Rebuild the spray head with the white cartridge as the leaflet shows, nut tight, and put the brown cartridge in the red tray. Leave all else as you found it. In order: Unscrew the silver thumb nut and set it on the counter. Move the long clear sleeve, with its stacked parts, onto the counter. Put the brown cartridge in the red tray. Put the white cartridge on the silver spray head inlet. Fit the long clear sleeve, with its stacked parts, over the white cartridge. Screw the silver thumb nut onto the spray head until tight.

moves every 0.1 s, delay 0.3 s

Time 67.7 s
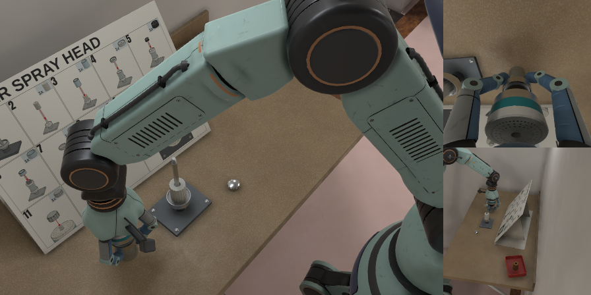C552 R458685342500600500403500475034t500475646i522512646m479512646e529573345

R515456516t500519491i477488487m524486486
R518458519t500519491m525485486
R520459521
R521462522
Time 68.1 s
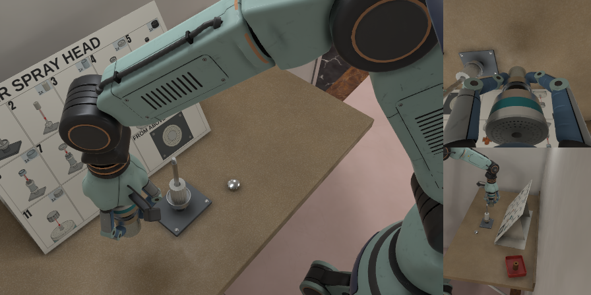C552 R462666346500600500403500475033t500476646i522512646m479512646e538566346

R521464523
R522467524
R521474523
R518489519
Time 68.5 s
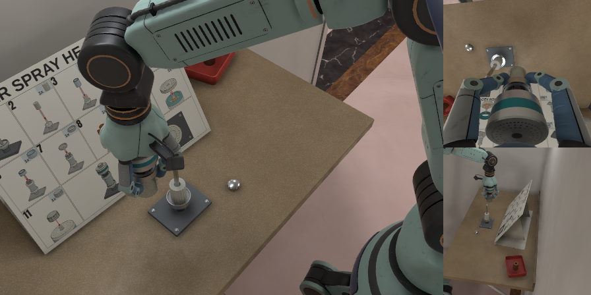C552 R471648355499600500403499475033t500476646i522512646m479512646e551560348

R512506513
R506523507
R502531503
R500528501
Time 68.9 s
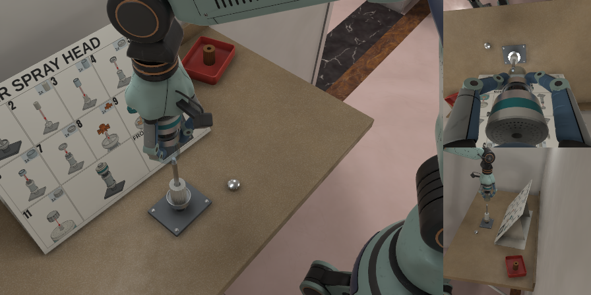C552 R479641364499600499403499475033t500476646i522512646m479512646e561556348

R500518500
R501509499
hold
R500499500
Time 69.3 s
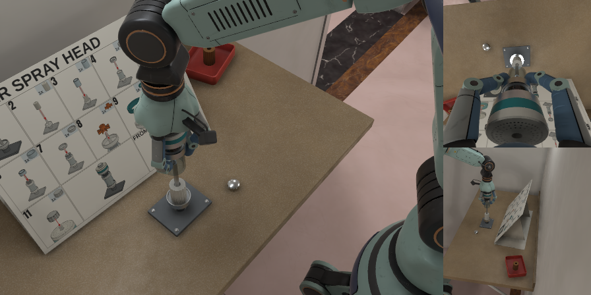C552 R480652366500600500403500475033t500476646i522512646m479512646e559557349

hold
hold
R500505500501500500500
R500511499502500500500
R500514499
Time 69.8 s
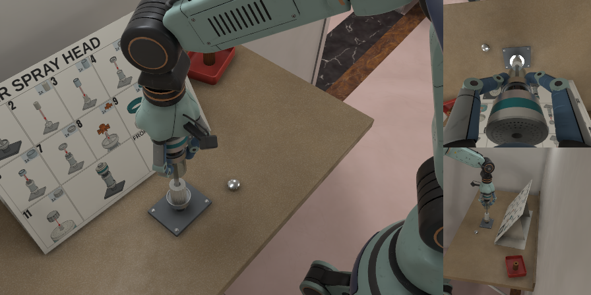C552 R480653366500600500403500475033t500476646i522512646m479512646e558557349

R500514500
R500516501
R500520500
R500524500
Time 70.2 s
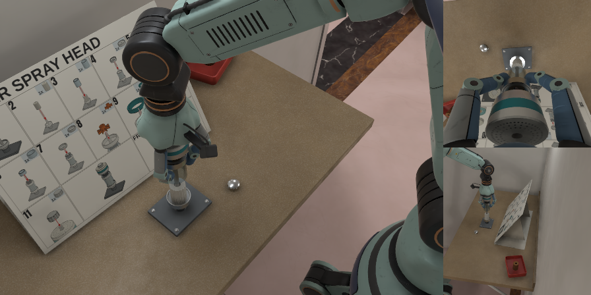C552 R480658365500600502403501475033t500476646i522512646m479512646e557558349

R500525500
R500524500
R500521500
R500514500
